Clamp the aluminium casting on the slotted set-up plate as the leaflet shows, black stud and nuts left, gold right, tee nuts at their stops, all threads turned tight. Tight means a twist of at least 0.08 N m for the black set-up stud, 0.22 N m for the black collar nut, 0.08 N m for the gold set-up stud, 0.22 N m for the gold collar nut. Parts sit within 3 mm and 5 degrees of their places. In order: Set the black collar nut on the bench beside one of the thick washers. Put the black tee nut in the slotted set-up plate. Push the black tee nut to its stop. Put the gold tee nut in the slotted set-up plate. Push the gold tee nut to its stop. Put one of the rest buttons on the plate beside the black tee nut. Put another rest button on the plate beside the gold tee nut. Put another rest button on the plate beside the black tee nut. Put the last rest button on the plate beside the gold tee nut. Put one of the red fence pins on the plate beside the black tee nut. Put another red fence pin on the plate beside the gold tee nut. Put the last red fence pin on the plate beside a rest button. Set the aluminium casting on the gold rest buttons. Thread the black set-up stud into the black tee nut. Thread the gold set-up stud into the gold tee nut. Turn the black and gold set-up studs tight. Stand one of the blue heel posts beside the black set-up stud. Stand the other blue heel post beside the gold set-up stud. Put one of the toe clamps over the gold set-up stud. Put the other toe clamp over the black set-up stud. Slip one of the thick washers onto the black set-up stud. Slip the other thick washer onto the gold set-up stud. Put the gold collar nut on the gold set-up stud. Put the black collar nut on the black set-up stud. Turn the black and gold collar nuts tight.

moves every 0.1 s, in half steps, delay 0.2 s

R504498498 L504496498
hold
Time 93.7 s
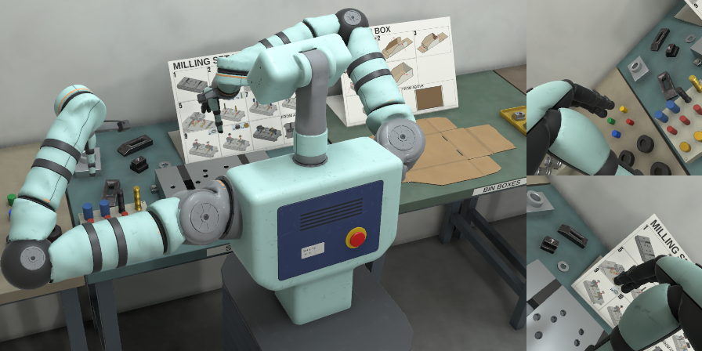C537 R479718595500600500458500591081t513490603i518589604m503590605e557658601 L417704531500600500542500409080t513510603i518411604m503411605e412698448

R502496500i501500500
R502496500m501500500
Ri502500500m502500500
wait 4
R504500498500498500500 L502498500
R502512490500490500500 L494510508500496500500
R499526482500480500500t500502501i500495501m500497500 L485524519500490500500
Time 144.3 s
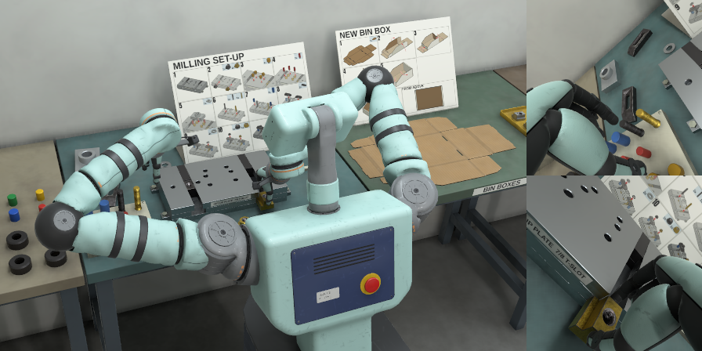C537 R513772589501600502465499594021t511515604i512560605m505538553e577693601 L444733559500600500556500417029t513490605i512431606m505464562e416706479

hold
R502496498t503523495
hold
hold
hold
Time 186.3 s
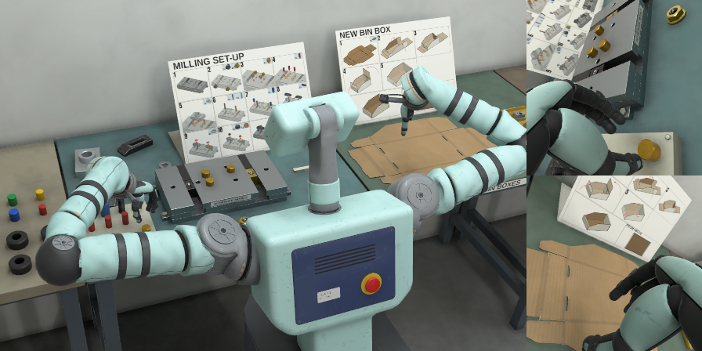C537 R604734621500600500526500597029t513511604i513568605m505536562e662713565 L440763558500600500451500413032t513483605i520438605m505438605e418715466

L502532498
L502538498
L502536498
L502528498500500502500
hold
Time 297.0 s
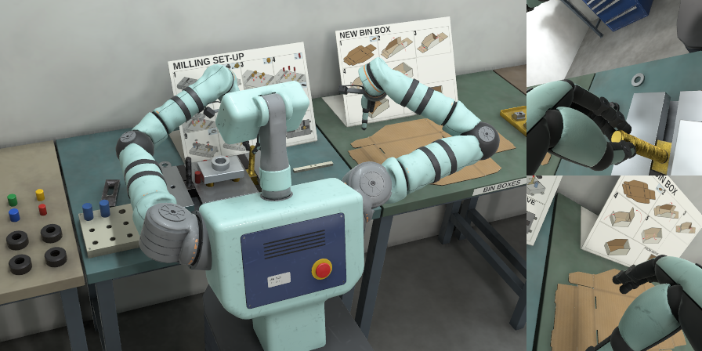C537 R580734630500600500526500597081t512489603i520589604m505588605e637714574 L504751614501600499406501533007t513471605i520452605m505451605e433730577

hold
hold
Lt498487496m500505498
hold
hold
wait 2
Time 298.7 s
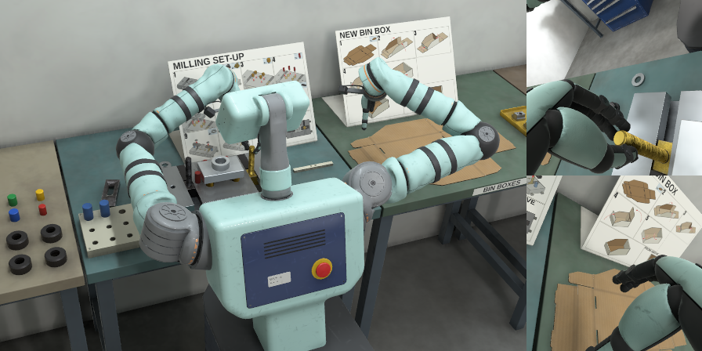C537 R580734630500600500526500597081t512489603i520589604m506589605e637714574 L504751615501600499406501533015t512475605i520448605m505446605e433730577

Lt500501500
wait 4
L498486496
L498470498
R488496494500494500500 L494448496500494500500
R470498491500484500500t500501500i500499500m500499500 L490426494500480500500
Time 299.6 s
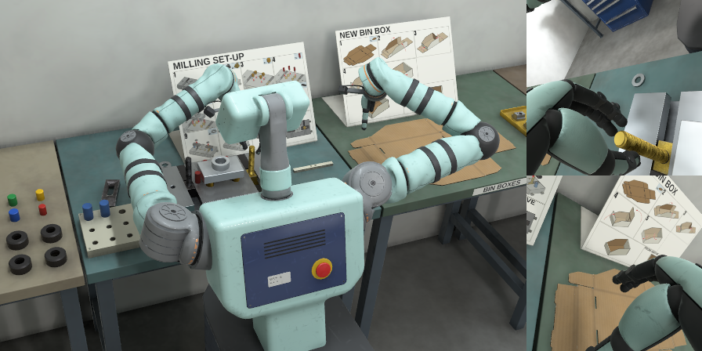C537 R580734630500600500526500597081t512489603i520589604m506589605e637714574 L504750615501600499406501533026t512480604i520442605m505441605e433729577

R443498486500470500500t500506501i500494501m500493500 L480432491500464500500
R417498481500454500500t500511501i500489501m500488500 L471460487500450500500
R401500478500446500500t500515501i500487500m500488500 L467482485500442500500
R395500478500442500500t500513500i500489500m500488500 L467492485500440500500
R395500478500440502500t500512500i500489500m500488500 L467496485500440500500
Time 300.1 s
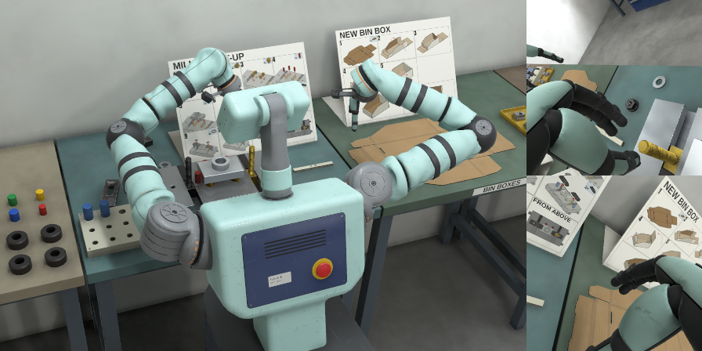C537 R569734628500600500504500600075t513495604i520582606m505583605e635710578 L500736613500600500400500508026t512480604i520442605m505441605e427720573

R397500476500440502500t500513500i500488500m500488500 L467498487500442500500
R395500476500440502500t500513500i500489500m500488500 L469498485500440500500
R393500476500442502500t500503500i500500499m500499500 L467498485500440500500
R393500478500440502500t501509498i500497499m500497499 L467496485500440500500
R395502478500440502500t500502500i500496500m500496500 L467496487500440500500
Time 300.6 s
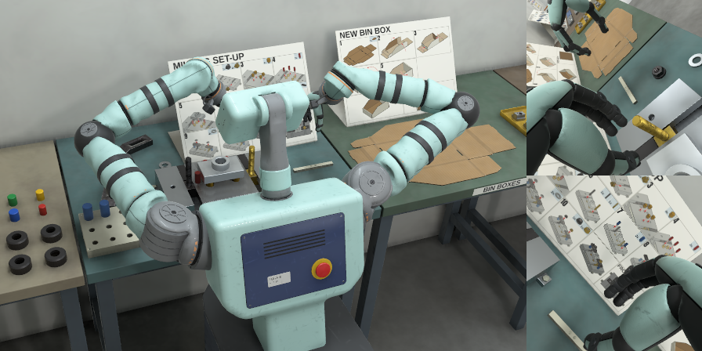C537 R540736622501600500451501587037t512515605i520564605m505564605e625700588 L491736610500600500412500452026t512480604i520442605m505441605e412714562

R397504478500442502500t500503500i500496500m500495500e430474547 L469496487500440500500
R397508478500442502500t500498500i500501500m500501500 L469496485498440500500
R413528481500452502500t500507499i500497500m500498499 L469496485500440500500
R439560486500466502500t500501500i500498500m500499500 L469498485500440500500
R468568491500480502500t500504500m500497500 L469498487500438500500
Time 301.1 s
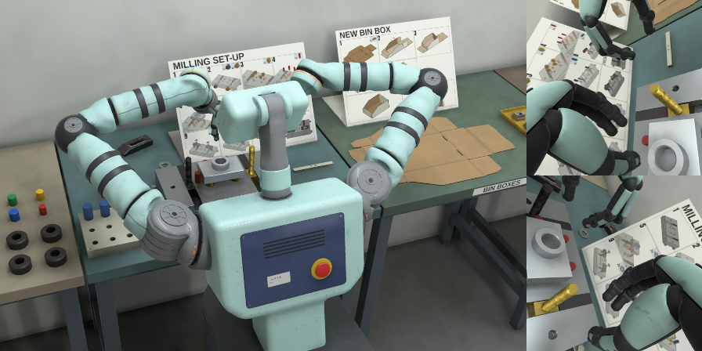C537 R512737617501600500413501549028t513520604i520560605m505560605e606692601 L483736607500600500452500412026t512480604i520442605m505441605e407703551

R490554496t501510498i499495499m500494499 L471496487500438500500
R500532496500498502500t500501500i500499500m500499500 L471496485500440500500
R502512496t500495501i500501501m500501501 L471496485500440500500
R500500498t499492502 L469496485500440502500
L469498487498438502500
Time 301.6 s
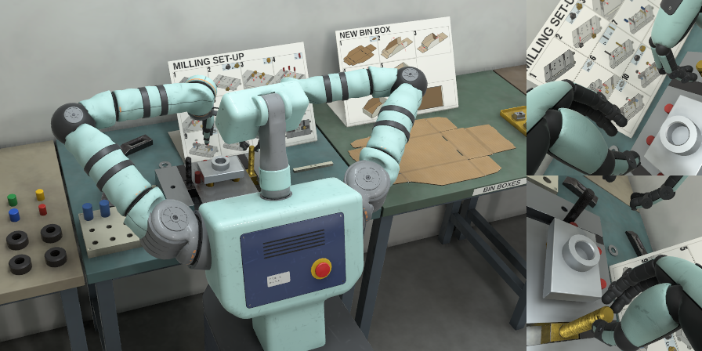C537 R504752615501600500406501533017t513527603i519556605m505556604e599697608 L474736604501600500508500400026t512480604i520442605m505441605e409692545

Rt500498500 L469500487498438500500
L469506487500440500500
L473528487500446500500
L478558489500456500500
L486566493500472502500
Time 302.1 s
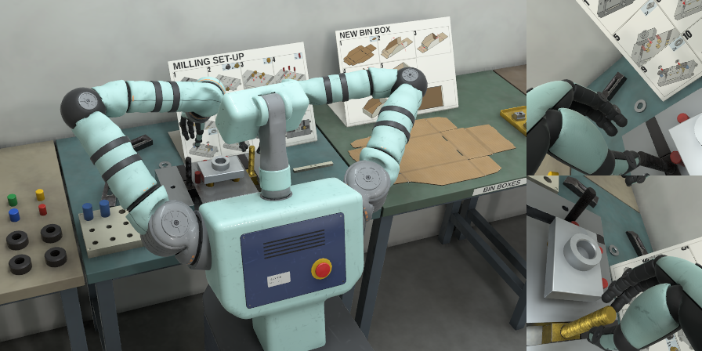C537 R503752615500600500406500533026t513520605i520559606m506558605e599697608 L465737600500600500561500421026t512480604i520442605m505441605e416681542

L494554496
L500530498500498500500
L502510496
hold
hold
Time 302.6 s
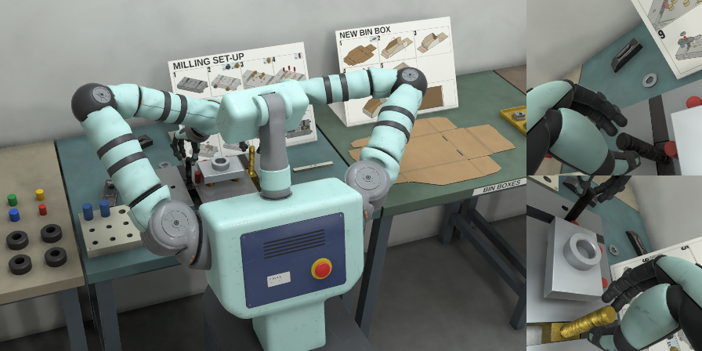C537 R503752615500600500406500533026t513520604i520559606m506558605e599697608 L462751599500600500577500436026t512480604i520442605m505441605e420682547

hold
hold
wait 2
R498498498 L500496500
hold
hold
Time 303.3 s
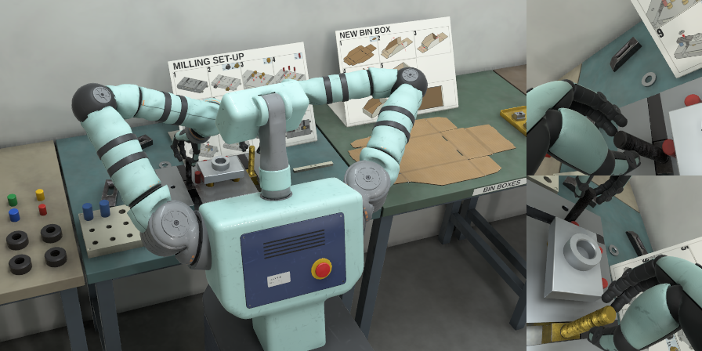C537 R503752615500600500406500533026t513520604i520559606m506558605e599697608 L462752599500600500577500436026t512480604i520442605m505441605e420682548

Rt500501500i500498500m500499500 Lt500499500
R500496498t500502500 L502498498
Rt500506499i500496499m500497499 Lt501494499i499503499m500502499
R502496498t500505500i500494500m500495500 L502498500t500498500i500502500m500501500
R502496498t500504500i500494500m500495500 Lt500496500i500504500m500504500
Rt500503500i500495500m500495500 Lt500497501m500503501
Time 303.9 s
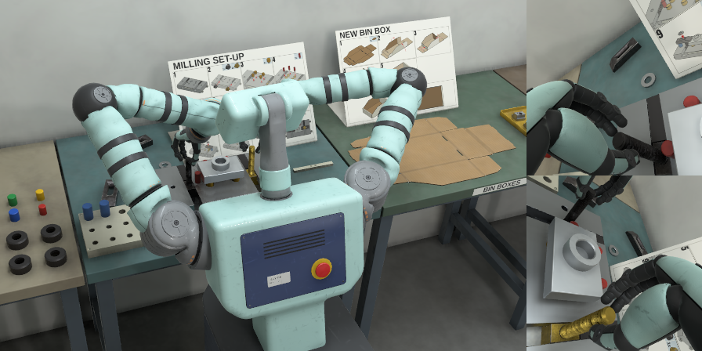C537 R503752615500600500406500533019t513524604i520555605m505555605e599697608 L462752600500600500577500436021t513477604i520443605m505442604e420682548

Rt500503500i500495500m500495500 Lt500497500i500504500m500504500
Rt500504500m500495500 Lt500501500i500504500m500504500
R500496498500506500500t500501499i500498499m500500499 L500498498500504500500i500504500m500505500
R500496498500526500500t500506498i499497498m500499498 L500498498502524500500i500505500m500504500
R500498498500548500500t501510497i499495498m500497498e480478497 L500498498502548500500m500504500
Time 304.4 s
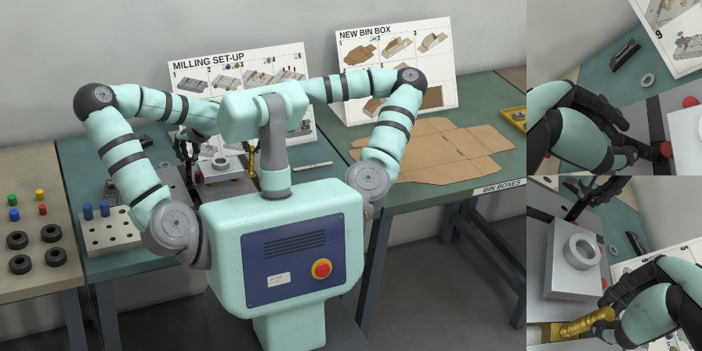C537 R504752615500600500406500534011t513526605i520550606m506549605e599697608 L463752600500600500577500436015t513476605i520448605m505447605e420682548

R498498496500576500500t501510497i499494498 L500498496500578498500t500494499i499501499m500501499
R498496496500602500500m499496499 L500498496498602498500t501488497i499503498m500503498
R498496498502614500500t502510497i499493498 L498498498500612500500t501485496i499504498m500505497
R498498500502614498500 L498498498502616500500i499504499
R500498500500614498500t503511496i498493497m500496498 L500498498502616498500t499490497
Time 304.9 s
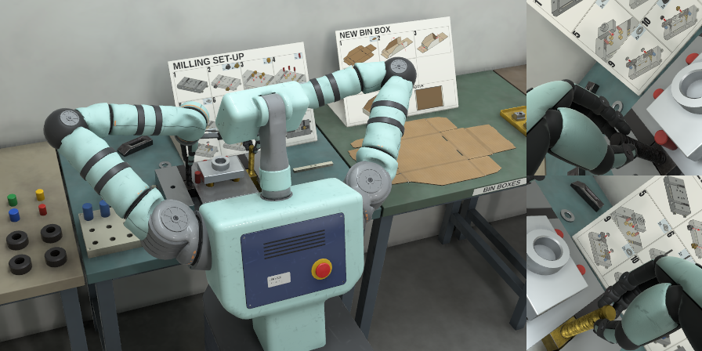C537 R504752615500600499447501585008t512528604i520549605m505548604e590690607 L463752600500600499521499402008t514472604i520453604m505450604e405694542

R502498500500616500500i498493498 L500498500500614498500
R502498498500616500500 L500498502500614498500t497491497m500506498
R502498498500612498500 L500498502500610498500
R502498498500590498500 L502498502500592498500i499504498
R502498498500564498500t503509498i499495498m500497499 L502498502500566498500t497493498i500503499m499504498
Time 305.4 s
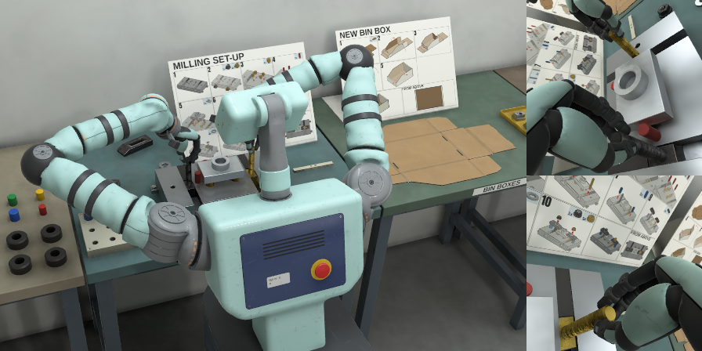C537 R504752615499600500550500586008t511528603i520548606m505547604e563682605 L463752599499600499424499436007t516471604i519453604m506451604e393711534

R502498500500534500500t501503499i500498499m500499499 L502496502500534498500t499498499i500501499m500501499
R502498500498506500500t500499500i500501500m500501500 L502496502500506498500t500501500i500499500m500499500
R502498498498476500500t500499500 L504498502500478500500t499501500m500499500
R502496500500450500500t500498500i500502500m500502500 L502498502498450500500t499502500i499498500m500498500
R502496500500420500500t500498500i500503500m500503500 L502496500498420500500t499502500i500498500m500497500
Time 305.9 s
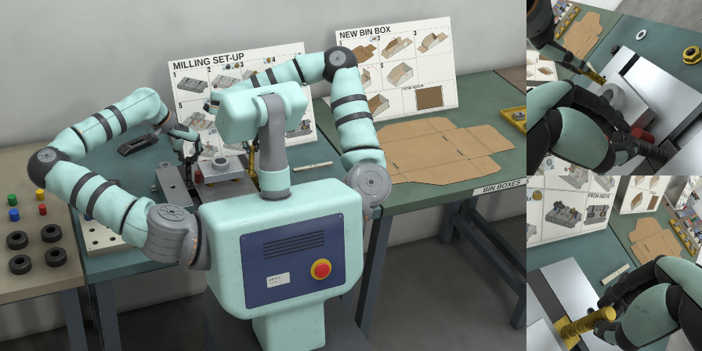C537 R504752615500600500578500563010t511526604i520549606m505548604e554683604 L463752599500600500405500468010t517473604i520451605m506450605e394718539

R502498498500398500500t500497500i500503500m500503500 L504496498500398500500t499502500i500498500m500497500
R502496498500388502500t501498500 L504496498500388500500
R502496498500386502500i500502500m500502500 L504496498500386500500
R502498500500388500500t501500500i500504500m500502501 L504496500500386500500t499500500i500498500m500498500
R502498500498388500500t501503501i500496500m500500502 L502496502500386500500t497498501i500501501m500501501e562432554
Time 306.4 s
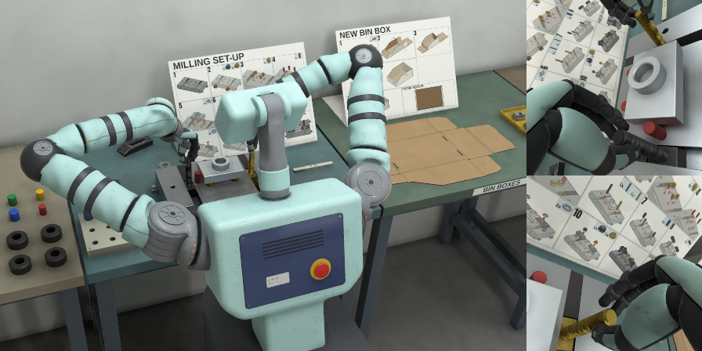C537 R503752615500600500503500600017t511523604i520553606m505552604e569682605 L462752599500600499462499407015t516476604i520448605m505447605e394708533

R502498498498386500500t501504501i500494500m500497501 L502496502500386502500t497496501i500503501m500504501
R504498498500390502500t501504500m500496500 L502496500500388504500t498500500
R502496500500410502500t501501500i500498500m500499500 L500496498500408504500t500498500
R500496500498436502500t501505499i499498499m500499499 L500494498500434502500t501493498i500502499m500501499
R498498500498468502500t501509497i499495498m500497498 L498496496500466502500t501488497i499504498m500503498
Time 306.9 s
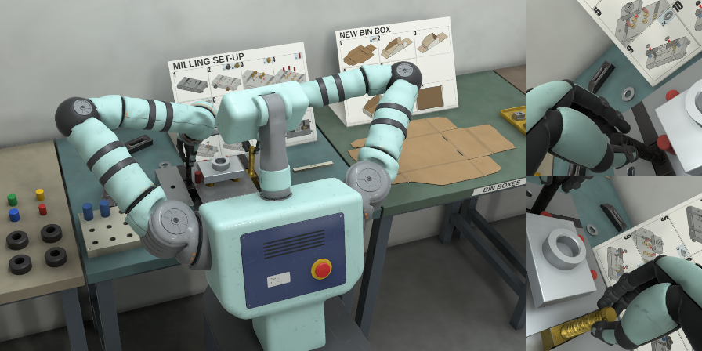C537 R504752615501600501415500553011t513526605i520549606m505550605e595693607 L463752600501600500561500421012t512475605i520450606m505450606e411689545

R498498500500494502500t501511497i499494498m500496498 L498498496500494502500t501485495i499505498m500505497
R498496498500522500500t500507498i499495498m500498499 L498498496500522500500t501488496
R498496496498550500500t500508498i499494498m500498500e478476497 L498498498500548500500t501487496i500504499m499507497
R498498496498580498500 L498498498500580500500t500488496
R498498498500602498500m500497499 L498498498500604500500
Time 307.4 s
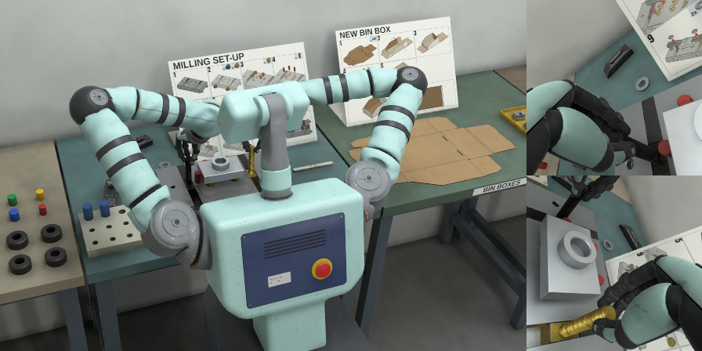C537 R504752615500600500414500551008t512528604i520549605m505549604e597694607 L463752600500600500564500423007t514471604i519453604m505450605e415686547

R498498500502612500500t503509498i498494498 L498498498500614500500
R500498500502616500500t503510497i498493498m500496498 L498498498500616500500
R500498500500616500500t504512496m500496498 L498498500500616498500
R500498500500616498500 L498498502502616498500t497489496
R502498498500616498500 L498498502502616498500
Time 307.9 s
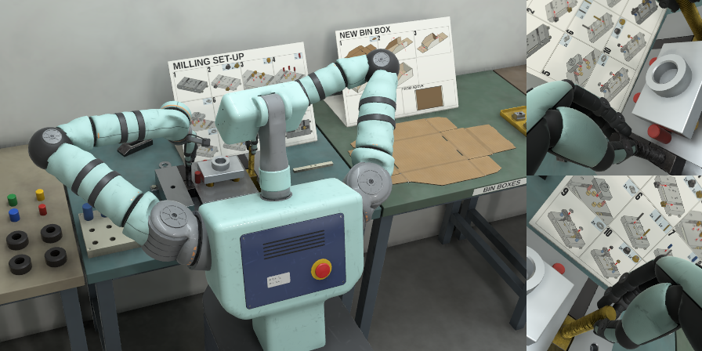C537 R504752615500600500488500599008t511528604i520548605m505548604e579685607 L463752599499600499478499403005t515470604i520454604m505450605e397703536

R502498498500612498500 L498498504502612498500
R502498500500592500500 L500496504502592498500
R502498500500564500500t503509498i499495498m500497499 L502496504502566498500t496491497i499502499m500504498
R502498498500534498500t501503499i500498499m500499499 L502498502502534498500t498497499i500501499m500501499
Rt500499500i500501500m500501500 Lt499501500i500499500m500499500
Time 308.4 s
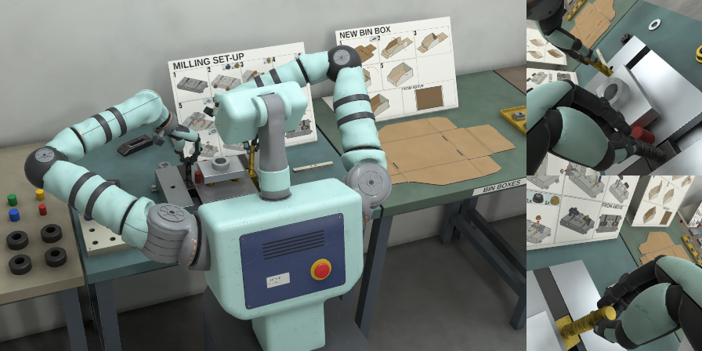C537 R504752615500600500575500567008t511528604i520548606m505548604e556682604 L463752599500600500407500462005t516471604i520454604m505451605e393716537

R502498498500500500500t500498500i500501500m500501500 L502496502500502500500t499501500i500499500m500498500
Rt500498500i499502500m500502500 Lt499502500i500498500m500498500
Rt500498500i499502500m500502500 Lt499502500i500498500m500497500
Rt501496500i500504500m500504500 Lt499503500i500497500m500497500
Ri500503500m500503500 Lt499503500i500497500
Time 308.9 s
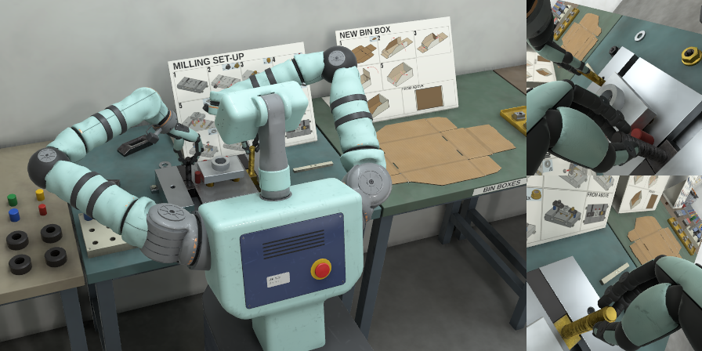C537 R504752615500600500580500560012t511526604i520550606m505551604e553682604 L463752599501600500404500471011t517474604i520451605m505449604e394718539

Rt501499500i500504500
R504496498m500502501 Lt499500500i500498500
R506496498 L504498498t498500500i500497501m500499501
Rt501500500 Lt498500500
Rm500501500 L504496498t498500500i500498500
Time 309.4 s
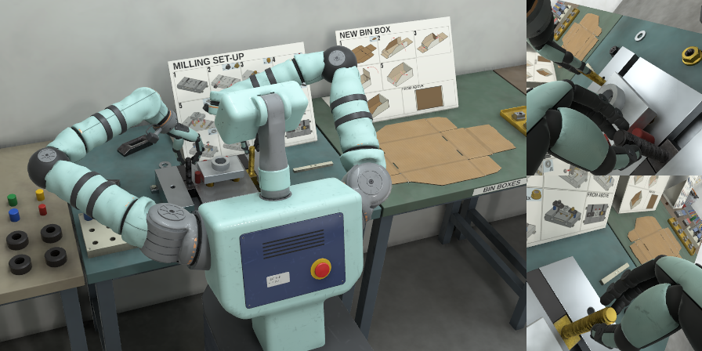C537 R504752615500600500580500560019t512523604i520555606m505554605e554682604 L463752599501600500404501471017t516476604i520448605m505446605e394718539

Lm501499500
Li500499500
R502498498500488500500 L502498498500486502500t499500500
R502498498500464500500 L502498498500464502500
R502496500500434500500 L502496498500436500500
R502496500500408502500 L504494498500408500500e501454466
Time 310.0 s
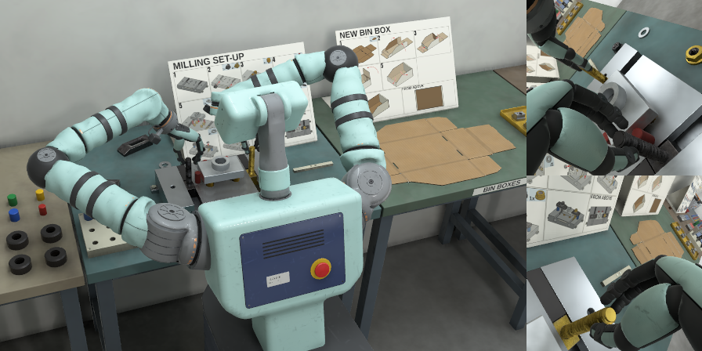C537 R504752615501600500575500566020t513523604i520556606m505556605e554682604 L463752599500600500407500463019t513477604i520445605m506444605e394717539

R502496500500392502500 L504494498500392500500
R504496500500388500500 L506494498500388500500
R502498500500388500500 L504498500500386500500
R500498502500386500500 L502498502500384500500
R502498500498386500500t500504500i500494499m500495500 L502496502500384500500t500495500i500505500m500505500
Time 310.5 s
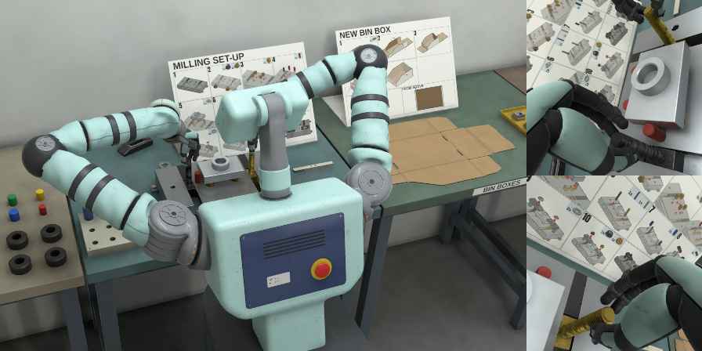C537 R504752615501600500482500598020t513523604i520556606m505556605e577683606 L463752599500600499483499402019t513477604i520445605m506444605e397702535

R502498500498386502500 L502494500500386502500
R502496500500400502500i500494500m500495500 L500494498500398504500t500495500i500505500m500505500
R502496500500424502500t500499500 L500496496500420504500t500499500i500501500m500501500
R498496500498452502500t500503499i500499499m500499499 L498496496500450502500t500495498i499502499m499503498
Rt501508497i499497498m500497498 Lt501490496i499504498m499505497
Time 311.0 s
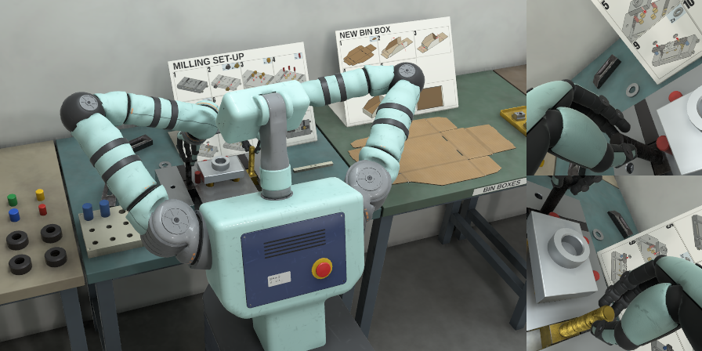C537 R504752615501600501412500547012t513526604i520551606m505551605e596693607 L463752600501600500566500425011t513473605i520450605m506448606e414687546

R498496498500510500500t501511497i499496498m500497498 L500498496500510500500t501488496i499505498m499507497
R500496496500536500500t500505499i499498499m500499500 L500496496500534500500
R500498496500564500500t501505499i499496499 L500496498500564500500t500494498i500501500m500505498
R498498498500592500500t502506499m500499500e444460498 L500498498500592500500
R498496498500608500500t502507498i499495498m500498499 L498498498500608500500t499494498m500506498e408582450
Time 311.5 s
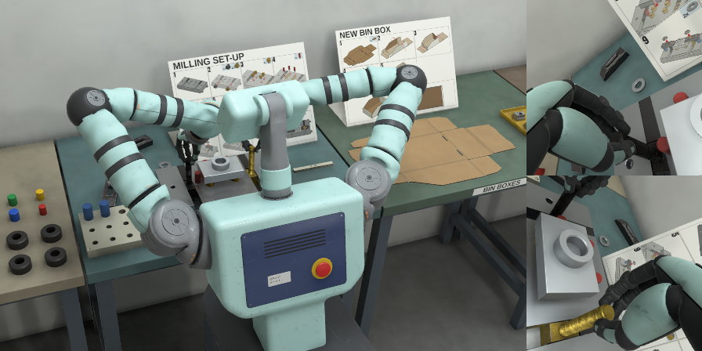C537 R504752615500600500414500551009t512528604i520551605m505549604e598695607 L463752599500600500564500423007t514470604i520452604m505449605e417684547

R498498498500614500500t502508498m500498499 L496498498500614500500t498492498i499501500
R500498500500616500500t503510497i499494498m500497499 L498498498500616500500t498491497i499502499
R500498500500616498500 L500498500500616498500t498490497m500506497
R500498500502616498500t504512497i500494499 L500498500502616498500i500503499m500508497
R500498500502616498500 L500498502502616498500
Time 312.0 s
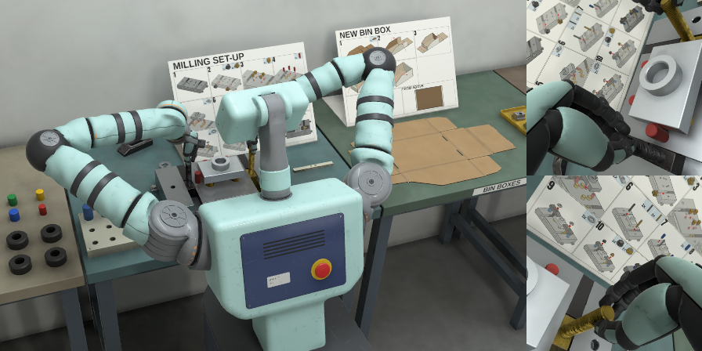C537 R504752615499600499498501600008t511528604i519550604m505547604e577683606 L463752599499600499467498405006t515470604i519453604m505449605e397703535

R502498500500602498500t505512496 L502498502500602496500t497490496m500507497
R502498500500580500500t506512496m499497498 L504498502500580496500
R502498500500552500500t503506498i499497499m500498499 L504498502500550498500t498495499i500501500m500503499
Rt500499500i499500500m501500500 Lt500499500i500499500m500499500
R502498502500490500500t500499500i500501500m501501500 L506496502498492500500t499501500
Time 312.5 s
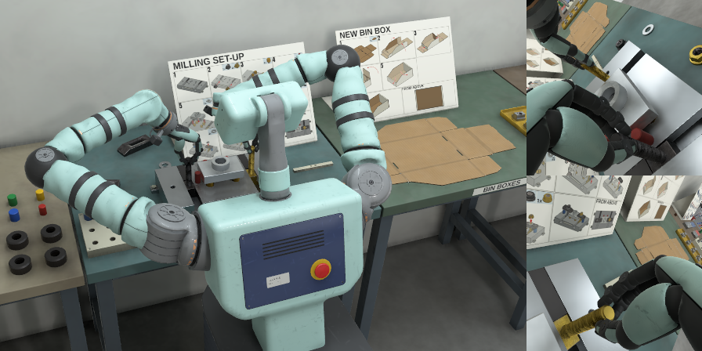C537 R504752615500600500577500563007t510529604i520549605m505547604e555682603 L463752599500600500406500467005t516471604i520454604m505450605e393716537

R502498502500464500500t500499500i500502500m500502500 L504498502500466500500t499501500i500498500m500498500
R502498500500436500500t501498500i500503500m500503500 L504498502500434500500t499501499i500497500m500497500
R502498500498408500500t501498500i500503500m500503500 L502498500500406500500t499501499i500497500m500496500
R502496498498390500500t501497500i500503500m500503500 L504496498500392500500t499501499i500497500
R502496498500386500500 L506494498500388500500t499501500
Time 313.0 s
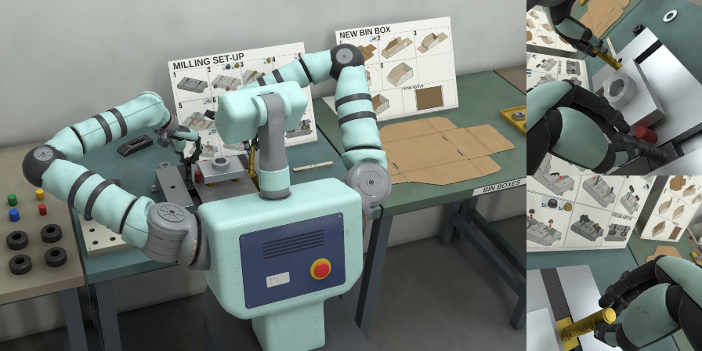C537 R504752615500600500545500589015t510524604i520552605m506550604e562680604 L463752599500600500428500431013t516474604i520450604m505447605e393711533

R504498500500386500500i500502500m500502500 L504494500500386500500
R502498500500386500500t501500500m500502501 L502496502500386500500i500499500
R502498498498386502500t503505500i500495500m500497501 L502498500500386500500t498497500i500501501m500504500e572426557
R502498498498386502500i500495500m500497501 L500496500500384502500
R502496498500400502500i500495500m500496500 L500494498500398504500i500502501m500504500
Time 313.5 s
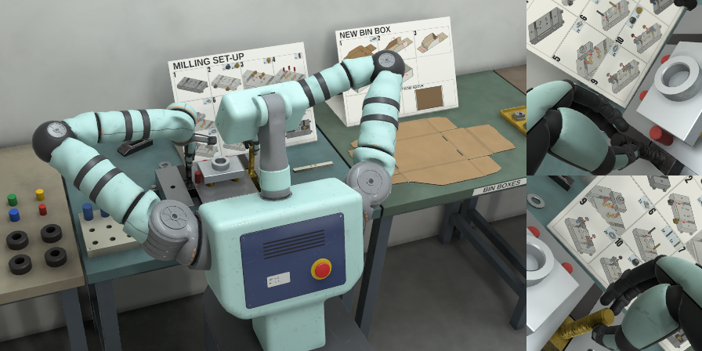C537 R503752615501600500451500587019t510523604i520554605m506553604e583685606 L463752599501600499515499401015t515475604i520448604m505445605e400699538

R502496500500422502500t501501500i500500499m499500500 L500496498500420502500t499501500i500504500m500504500
R498498500500452502500t500505499i499498499m499499499 L498496498500450502500t500497499i500501499m500501499
Rt501509497i499495498m499497498 Lt500492498i499502499m500503498
R498496498498510500500 L500498496500508500500m500503498
R500496498498534500500t501509497i499494498m500496499 L500498496500534500500t500496499m500503499
